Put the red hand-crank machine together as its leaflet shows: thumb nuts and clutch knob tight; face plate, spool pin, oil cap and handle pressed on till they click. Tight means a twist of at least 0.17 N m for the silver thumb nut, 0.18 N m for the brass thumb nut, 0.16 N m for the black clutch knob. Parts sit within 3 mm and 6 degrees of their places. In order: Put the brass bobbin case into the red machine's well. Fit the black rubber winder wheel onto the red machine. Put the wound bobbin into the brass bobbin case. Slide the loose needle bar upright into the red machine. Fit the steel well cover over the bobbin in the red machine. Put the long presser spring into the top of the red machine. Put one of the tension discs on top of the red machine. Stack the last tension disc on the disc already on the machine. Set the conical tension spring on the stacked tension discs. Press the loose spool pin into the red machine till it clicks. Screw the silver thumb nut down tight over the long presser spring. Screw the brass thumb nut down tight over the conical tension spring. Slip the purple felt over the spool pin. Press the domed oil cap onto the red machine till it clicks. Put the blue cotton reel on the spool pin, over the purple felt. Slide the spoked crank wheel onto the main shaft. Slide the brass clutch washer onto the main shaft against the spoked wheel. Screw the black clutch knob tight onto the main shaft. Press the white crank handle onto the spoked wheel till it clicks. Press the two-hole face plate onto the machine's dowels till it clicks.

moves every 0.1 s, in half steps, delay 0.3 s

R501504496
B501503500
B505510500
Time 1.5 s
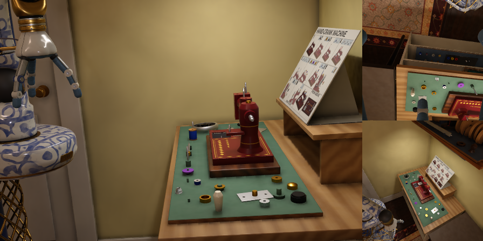C513 R415539504499600500541500591142t500418647i571541647m429541647e369458563

B510520500
B515529500
B519538500
B523545500
B526552500
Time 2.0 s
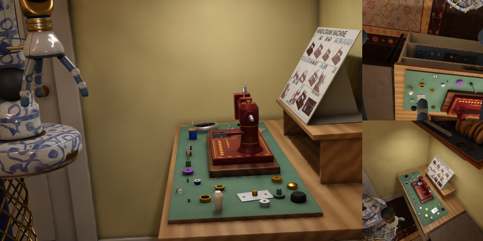C513 R420539508500600500541500591142t500418647i571541647m429541647e373458566

B528557500
B530560500
B531561500
B530560500
B529558499
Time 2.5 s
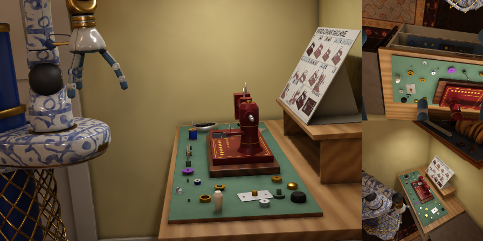C513 R442539526500600500541500591142t500418647i571541647m429541647e394458584

B527553500
B525546500
B520540500
B515533500
B511523500
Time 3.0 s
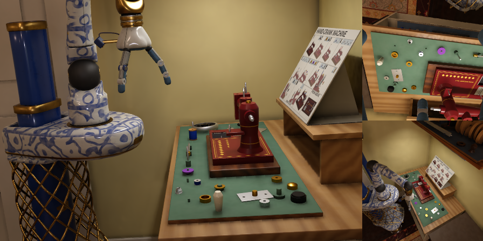C513 R469540545499600501541500591142t500418647i571541647m429541647e421458608

B506513500
hold
hold
hold
hold
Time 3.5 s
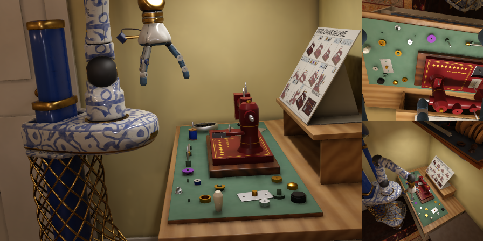C513 R480539556499600500541501591142t500418647i571541647m429541647e433457620

hold
hold
R507514489500504500500t500505500i495497500m505497500
R515530478500510500500t500511500i491495500m509495500
R522544467500514500500t500511500i490494500m510494500
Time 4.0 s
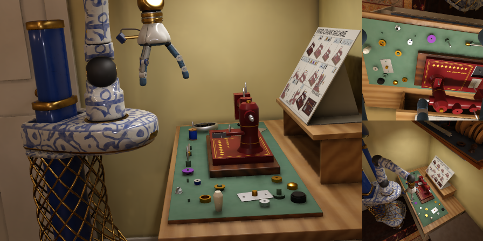C513 R480539556500600500541500591142t500418647i571541647m429541647e434457620

R525552462500514500500t500510500i491495500m509495500
R527554460500516500500t500507500i491495500m509495500
R526556458500518498500t500505500i491495500m509495500
R527556460498516498500t500505500i491495500m509495500
R527554460498516500500t500506500i491495500m509495500
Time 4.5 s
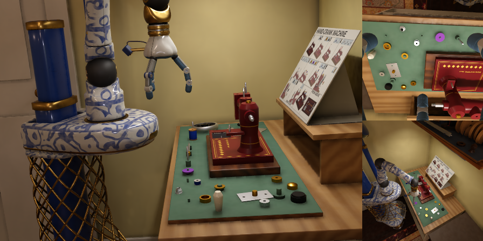C513 R485549549499600501550500586119t500432647i559534647m441534647e436460611

R527554460498518500500t500507500i491495500m509495500
R526554458498518498500t500508500i490494500m510494500
R527554460500516498500t500508500i490494500m510494500
R527554460500516498500t500508500i490494500m510494500
R527556460498516498500t500508500i490494500m510494500
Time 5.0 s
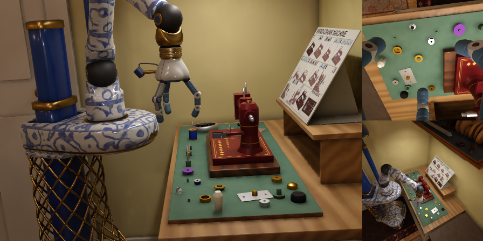C513 R492564538499600501564500577092t500442647i545526647m455526647e443467595

R527554460498516500500t500508500i489494500m511494500
R525554460498518500500t500511500i490494500m510494500
R527554460498518498500t500512499i495497499m505497499
R525554460498516498500t500513499i497498499m503498499
R527556462500516498500t500503499i495497498m505497498
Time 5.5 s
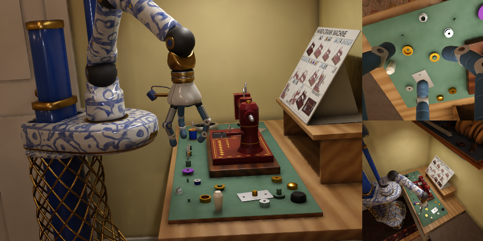C513 R499579527499600501574500567061t500454647i530517647m470517647e451477583

R525560462500518498500t500511497i482490493m518490493
R522560467498518500500t500503500i500500501m500500501
R513560480498514500500
R507558491498512498500t500500502m491505503
R501548496498508498500
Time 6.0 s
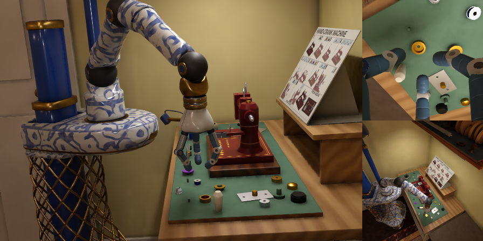C513 R505594517500600501584500554030t500470645i517510643m483510643e459491572

R502534498
R500516500
hold
hold
hold
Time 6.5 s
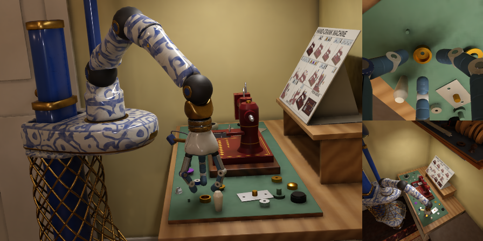C513 R507607515500600501588500548041t500471647i525514647m475514646e463501568

R500500500
hold
R500508500500502500500
R502524500
R504534499
R502536500502500500500
R500526500
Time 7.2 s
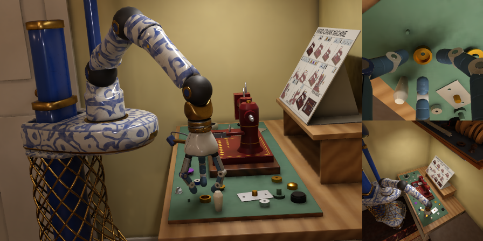C513 R507608515500600500588500547041t500471647i525514647m475514646e463501568

R500514500500500500500
hold
hold
R500502500t500505500i495497500m504498500
hold
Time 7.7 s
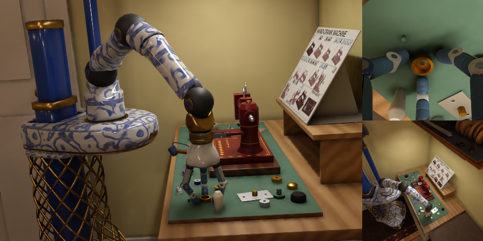C513 R507614515500600501588500547041t500471647i525514647m475514646e465506566

Rt500506500
R500502498t500506499i494497499m504498500
Rt500505500i494497499m504498500
Rt500505500m504498500
Rt500499500i494497499m499500500
Ri495498500
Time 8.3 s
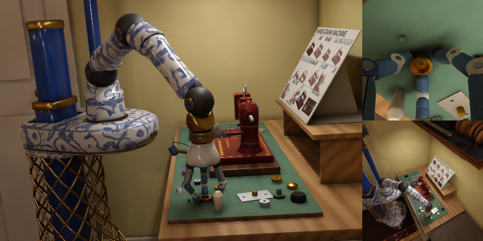C513 R507614515500600501588500547033t500477647i523513647m479512646e465506566

Rt500504498i496498498m504496498
Rt500508498i493497497m509495497
Rt500511496i489494494m513493495
hold
hold
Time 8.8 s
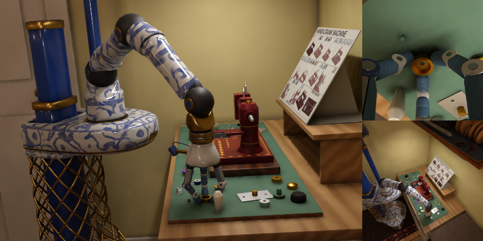C513 R507614515500600501588500547028t500479646i518510647m480512646e465506566

R499486508m511493495
R499472522500502500500
R497464553500504500500
R495462581500506500500
R494460600502506500500
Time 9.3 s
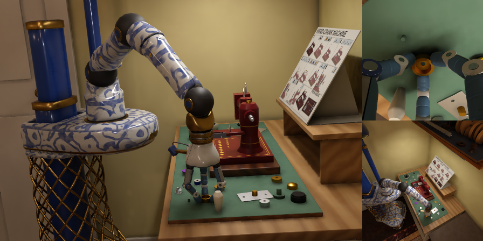C513 R507613515500600501588500547025t500481646i518510646m482512646e464504567

R496462605502508502500
R498466605502508502500
R499466607502508502500
R501468607502508502500
R505470608502508500500
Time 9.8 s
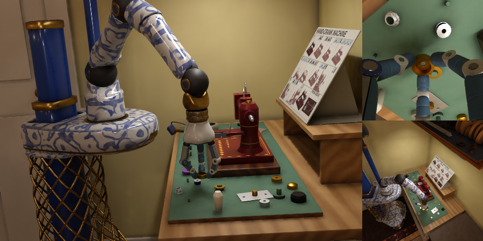C513 R506604536500600500591500542025t500481646i518510646m482512646e463487579

R509474610502506500500
R511478610502508502500
R515482609502508502500
R519484610502508502500
R523490610502508502500
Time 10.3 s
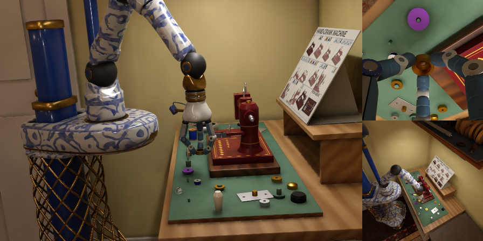C513 R507596564501600500593499536025t500481646i518510646m482512646e461473596

R529496607502508500500
R535502604502506500500
R538506602500506500500
R543510603500508500500
R544512601502508500500
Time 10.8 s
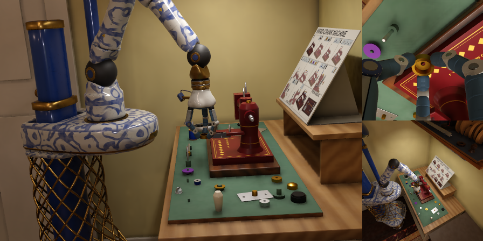C513 R513592593500600501596500528025t500481646i518510646m482512646e463468611

R544516599502506500500
R541518595502506500500i490495496
R533524574502506500500
R521528548
R509520523
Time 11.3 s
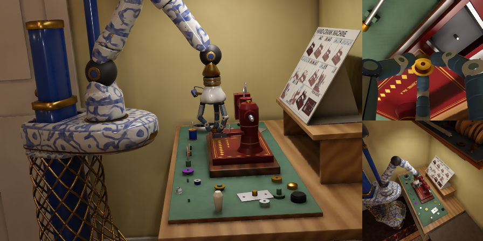C513 R524595620500600500598500522025t500481646i518510646m482512646e472470622

R503506508
hold
hold
hold
R500504498
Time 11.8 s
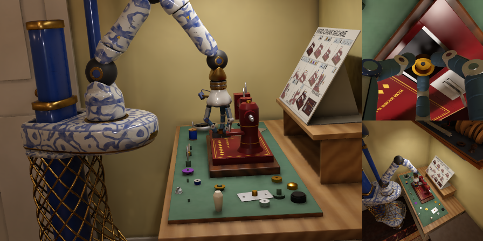C513 R529601632499600501598500519025t500481646i518510646m482512646e478474627

R502508498498500500500
R502510498
R500508498
R500508498
R500510500m512493494
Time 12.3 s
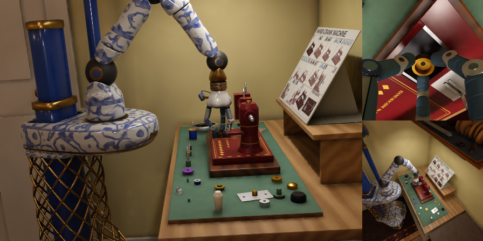C513 R529602631499600500598500519025t500481646i518510646m482512646e479474627

R500510500
R500510500
R500510500
R500510500
hold
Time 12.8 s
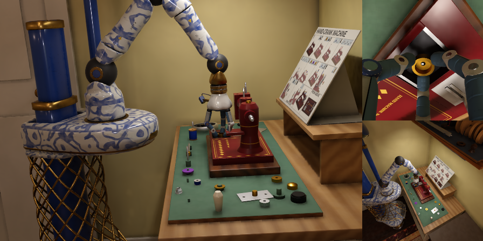C513 R529604631499600500598500519025t500481646i518510646m482512646e481476627

hold
hold
Rt500504499i495498498m506496498
Rt500499500i499500500m501500500
Ri501500500m499500500
Rt500499500i501501500m499501500
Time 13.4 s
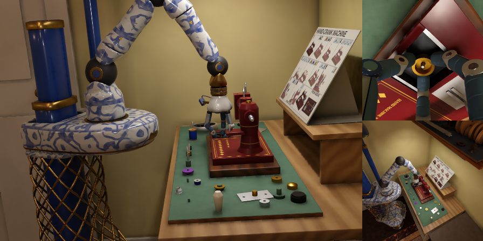C513 R529606631500600500598500519025t500481646i518510646m482512646e482477627

Rt500498500i502501500m498501500
Ri502501500
Rt500497500i503502500
Rm500500499
Rt500497500i503502500m501500499
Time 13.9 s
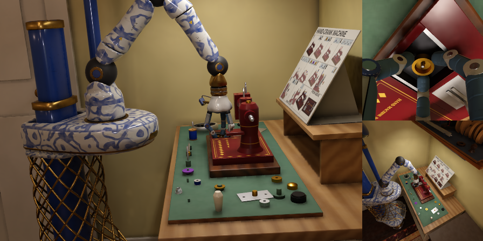C513 R529606631500600500598500519029t500479646i519511647m479513647e482477627

Ri503502500
R498496500
R498488500i503501501
R498486500i503501501
R500492500i500500501
Rm499500500
hold
